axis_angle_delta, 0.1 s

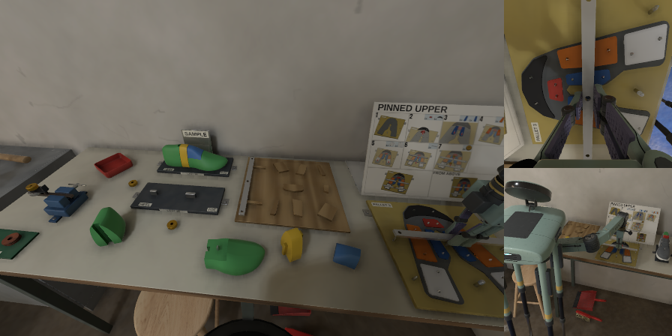R 487 -524 57, 0 0 -100, -99 14 0, 18. Base. Camera 242 -4 489, 77 -3 -63, -4 -100 0

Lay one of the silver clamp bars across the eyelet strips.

position: 0.0 0.0 -0.1; rotation: -0.37 -0.80 0.47 0.3; gripper: 0.0
base: 0.0 0.0 0.0
